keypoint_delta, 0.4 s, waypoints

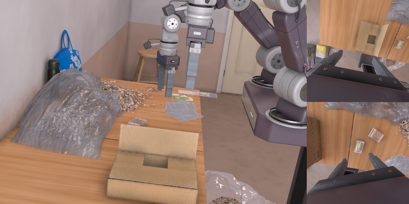R 92 475 1458, 2 100 0, -31 0 95, 80. L 128 289 1014, 0 100 1, 9 -1 100, 110. Camera 685, 4 34 94, 99 -10 0

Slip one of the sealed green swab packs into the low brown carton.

R437583554542501537451499476 L495483453501502497501499497
